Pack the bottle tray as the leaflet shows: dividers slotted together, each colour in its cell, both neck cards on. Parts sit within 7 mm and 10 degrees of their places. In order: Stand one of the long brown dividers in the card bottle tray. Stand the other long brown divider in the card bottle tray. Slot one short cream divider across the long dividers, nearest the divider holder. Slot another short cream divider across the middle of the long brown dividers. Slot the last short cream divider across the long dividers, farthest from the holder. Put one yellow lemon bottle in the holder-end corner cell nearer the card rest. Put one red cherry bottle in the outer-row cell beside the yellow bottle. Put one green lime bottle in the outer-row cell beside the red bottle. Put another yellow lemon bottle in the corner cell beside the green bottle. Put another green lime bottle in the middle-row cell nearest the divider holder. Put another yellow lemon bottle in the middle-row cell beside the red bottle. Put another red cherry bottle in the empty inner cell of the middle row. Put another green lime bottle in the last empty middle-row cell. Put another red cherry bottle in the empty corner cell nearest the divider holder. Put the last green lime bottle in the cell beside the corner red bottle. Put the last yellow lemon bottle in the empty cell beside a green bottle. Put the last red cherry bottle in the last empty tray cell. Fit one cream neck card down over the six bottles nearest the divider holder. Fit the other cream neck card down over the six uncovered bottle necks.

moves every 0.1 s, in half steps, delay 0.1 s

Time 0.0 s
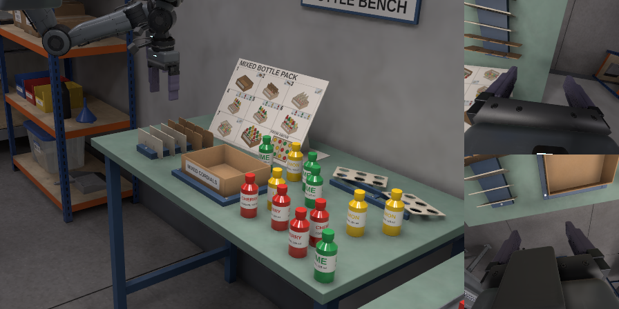C522 R454618647500600500560500420094e448524579 L438623750500600500440500580094e353598744

hold
R500494500 L500494500
R500480500e500482500 L500480500e500482500
R500464500e500464500 L500464500e500464500
R502454500e500456500 L502454500e500456500
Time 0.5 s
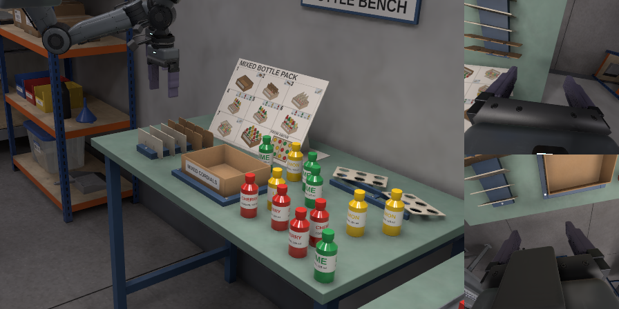C522 R453615647500600500560500420094e448523579 L438619750500600500440500580094e353596744

R500452500e498458498 L500452500e502458500
R500456500e498460500 L500456500e502460500
R500466500e502462502 L500466500e498462500
R500482500e504470503 L500484500e496470499
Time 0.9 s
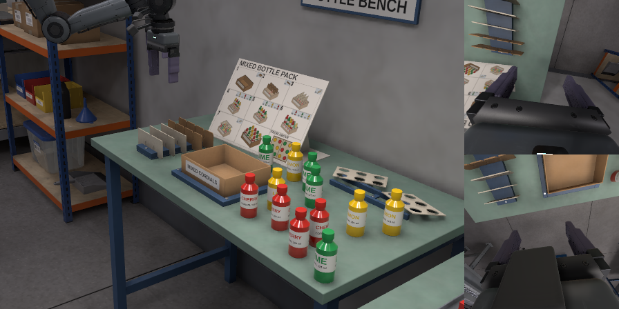C522 R454604647500600500560500420094e447513579 L439609750500600500440500580094e354587744

hold
hold
hold
hold
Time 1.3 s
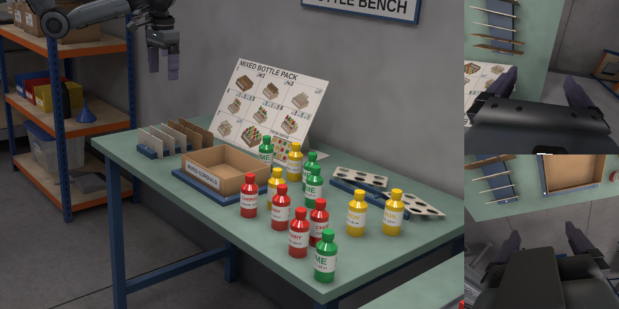C522 R454603647500600500560500420094e448509579 L438608750500600500440500580094e353583744

R500500500 L500498500
hold
Le501498515
Le502496523
Le502496521
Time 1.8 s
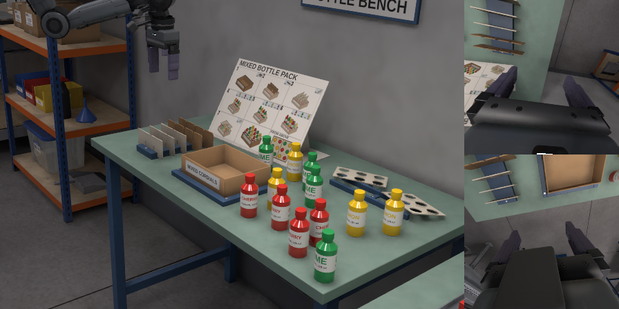C522 R454603647500600500560500420094e448509579 L438608750500600500440500580094e353583746

hold
hold
hold
B500497500
B501491500
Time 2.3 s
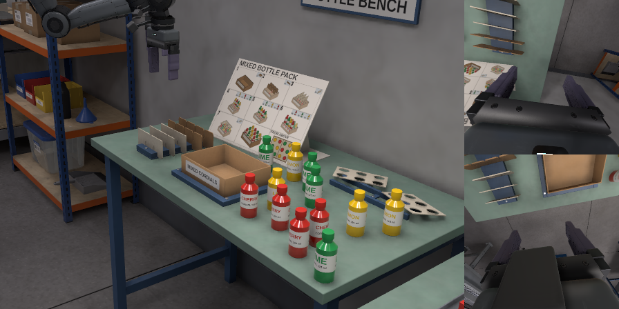C522 R454603647500600500560500420094e448509579 L438608750500600500440500580094e353582748

B501483500
B501475500
B502468500
B503461500
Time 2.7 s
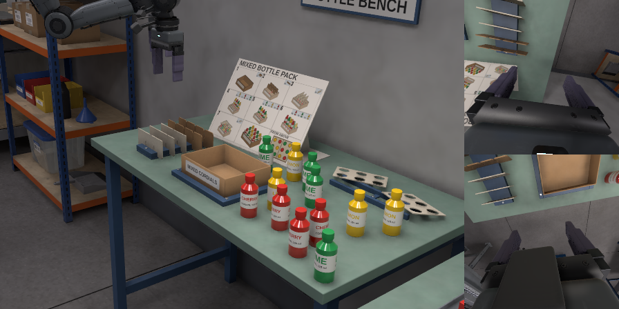C522 R458603642500600500560500420094e452509574 L443608745500600500440500580094e358582743

B503455500
B503449500
B504445500
B504441501
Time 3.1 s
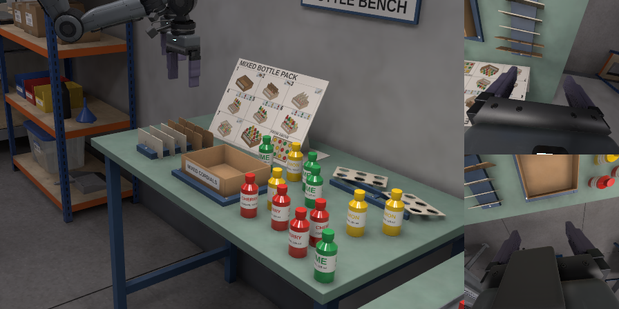C522 R471603627500600500560500420094e465509559 L456608730500600500440500580094e371582728

B504437501
B504434500
B504432500
B505431500
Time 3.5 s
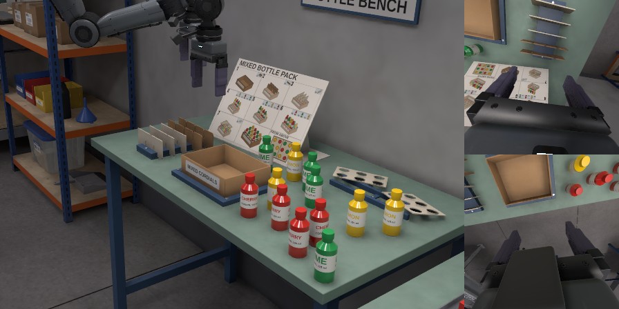C522 R489603606500600500560500420094e484509538 L474608709500600500440500580094e389582707

B505431500
B504432500
B504434500
B504436500
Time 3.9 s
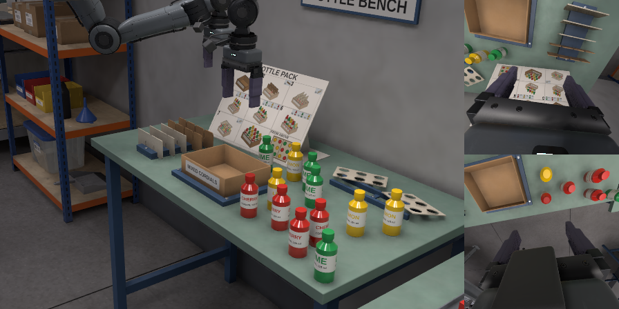C522 R510603582500600500560500420094e504509514 L494608685500600500440500580094e409582683

B504439500
B504443501
B504448501
B503453500
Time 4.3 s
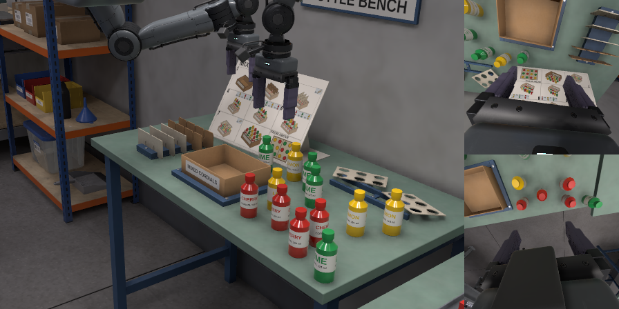C522 R528603561500600500560500420094e522509494 L512608664500600500440500580094e427582662

B502459500
B502465500
B502472500
B501480500
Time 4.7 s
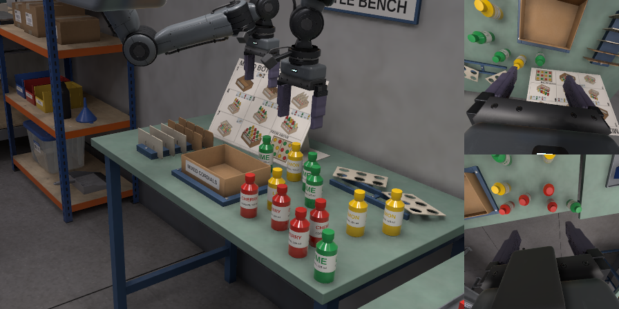C522 R540603547500600500560500420094e535509479 L525608650500600500440500580094e440582648

B501488500
B501495500
hold
hold
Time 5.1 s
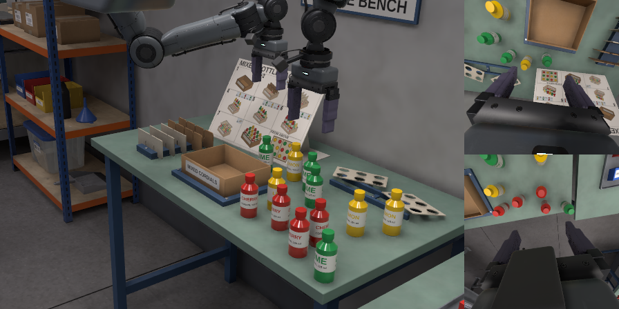C522 R545603542500600500560500420094e539509475 L529608645500600500440500580094e444582643

hold
hold
hold
L501500504502502498500
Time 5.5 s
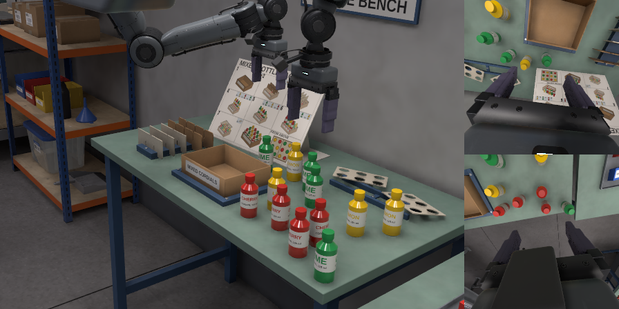C522 R544603543500600500560500420094e539509475 L529608645500600500440500580094e444582643

L507500516509504496500
L517502530516510493500
L526502546525516489500
L531498559534522484500
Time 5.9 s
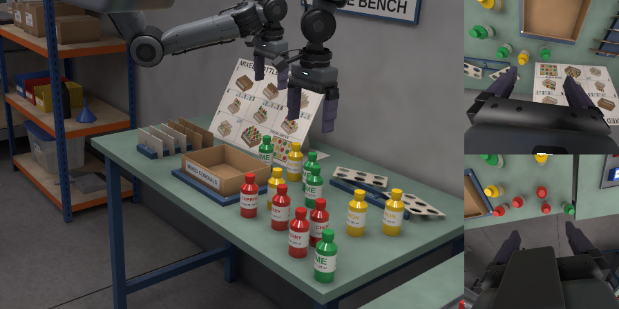C522 R544603543500600500560500420094e539509475 L531608650505599509444495583094e444582646

L537496569538530481500
L544494574542538482500
L546494574546544483500
L543496572546550483500
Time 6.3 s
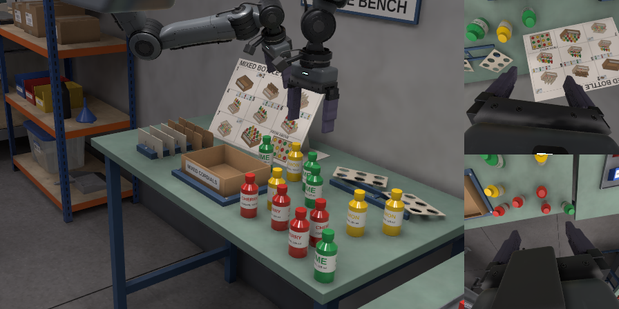C522 R544603543500600500560500420094e539509475 L540607665524591535464474590094e441580659

L534504566544556486500e466470587
L523516558540562494500e463460593
L506530554534564503500e461452592
L479548553526564511500e454448589
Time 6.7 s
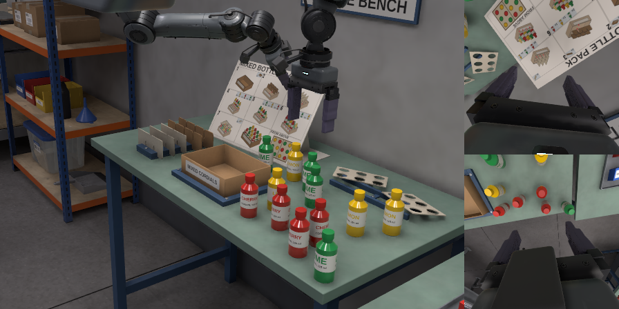C522 R544603543500600500560500420094e539509475 L547609678546575547496449586094e435572679

L450564555518562520500e448442586
L419574559511556529500e444438579
L390578564503548537500e441434570
L362576567496540542500e439434559
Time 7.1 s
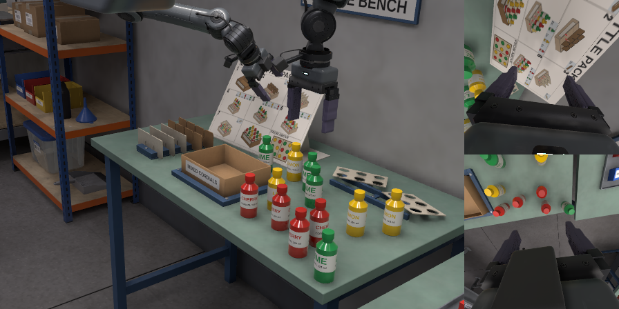C522 R544603543500600500560500420094e539509475 L533624692553578532546441566094e424560698

L344568569490530543500e437434551
L330556564485520544500e439438541
L330542556483514544500e445444532
L338528545482508541500e450450525
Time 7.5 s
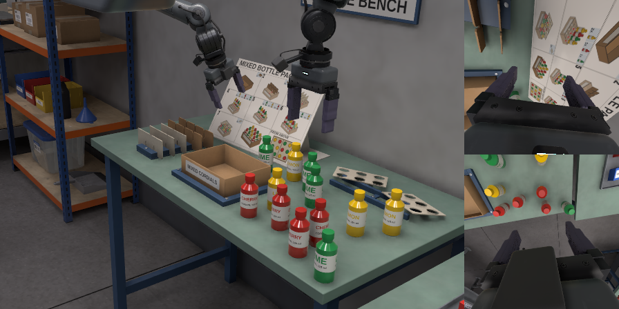C522 R544603543500600500560500420094e539509475 L498638707530594516575466557094e410545710

L350514536483502535500e456458518
L373504526484498529500e461466511
L399500517487496524500e472474507
L429498508491496516500e481482504
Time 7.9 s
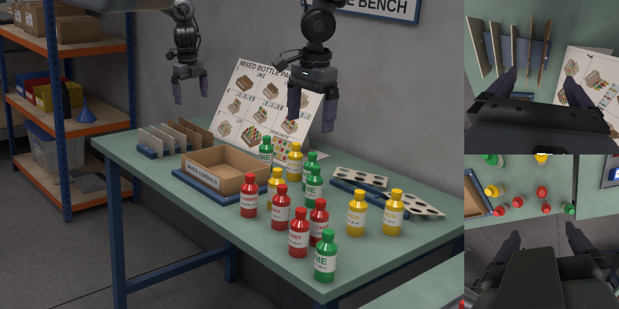C522 R544603543500600500560500420094e539509475 L467641714506600504581493559094e399535714

L460498504494498509500e489490502
L485500501
L498500500500500502500
hold
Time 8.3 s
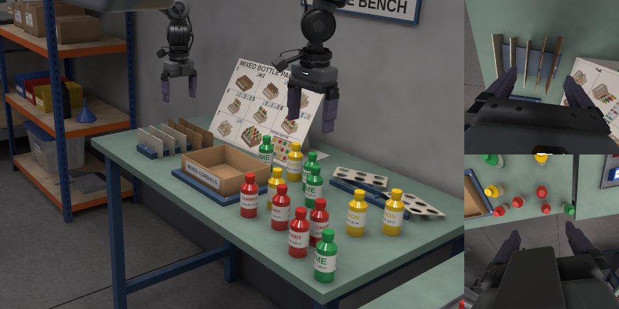C522 R544603543500600500560500420094e539509475 L459640715500600500580500560094e396533714

L502500500
R500500502 L502502500500500500460
R493506513500492500500 L502516500500500500460
R488512528500482500500 L500534500500500500460
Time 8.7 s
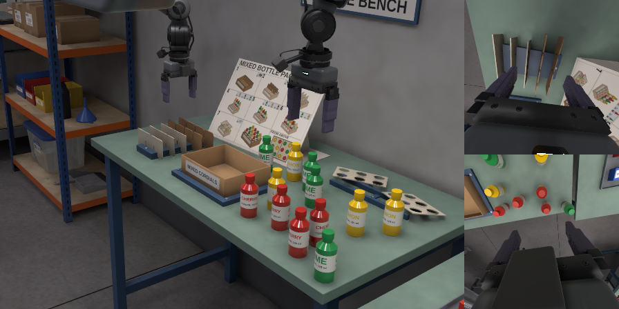C522 R544603543500600500561500421094e539509475 L460641715500600500580500560094e397533714

R481518543500472500500 L498548500
R477524555500466500500 L498556502500500498460
R476526558500464500500 L500548502500500498460
R476524558500464500500e548508577 L500534500502500500460
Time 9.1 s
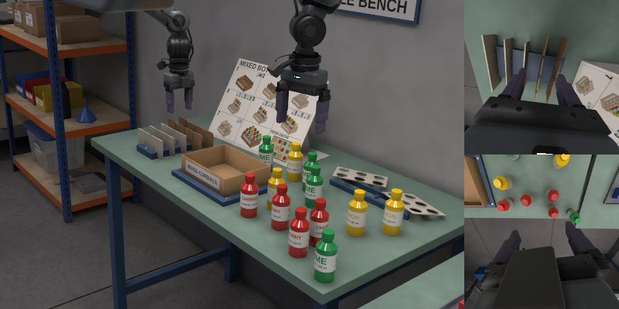C522 R540608553500600500577500436094e549508486 L459652715500600500580500560054e399538713

R476524560502464500500e538516577 L500520500
R474526560502464500500 L500508500
R476526560500464500500 L500502502
R476524558500464500500
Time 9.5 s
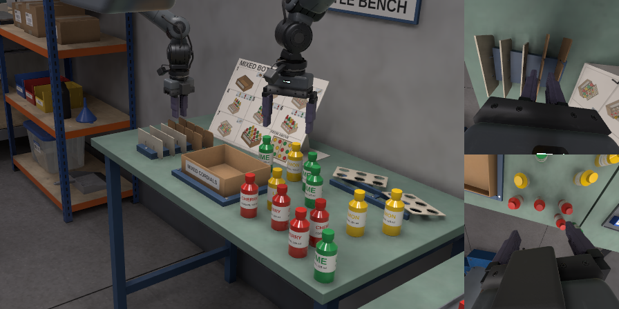C522 R534614567500600500592500460094e558510504 L459656715500600500580500560021e401540712

R476524558500464500500
R474526558500464500500
R476524558502464500500
R476524558502464500500e505512578
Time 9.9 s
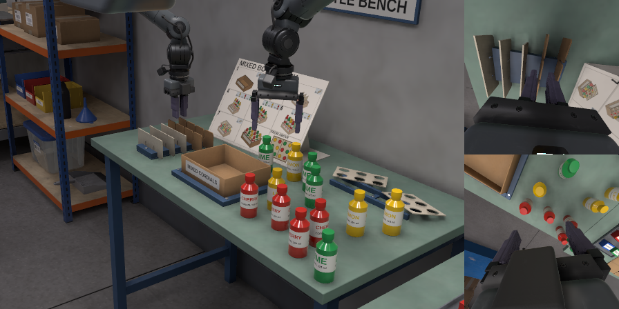C522 R529620580500600500599500488094e563514524 L459656715500600501580500560021e401541712

R474526558500464500500
R474526558500464500500
R474524558500464500500
R476524558500464500500
